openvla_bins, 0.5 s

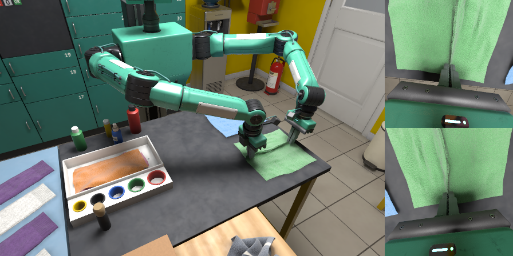R 230 104 929, 12 75 65, 42 55 -72, 2. L 415 53 996, -14 82 55, -42 -55 72, 3. Base. Camera 667, 1 -79 -61

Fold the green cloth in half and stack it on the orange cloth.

129 92 100 128 128 128 0 128 92 101 128 128 128 14 128 128 128
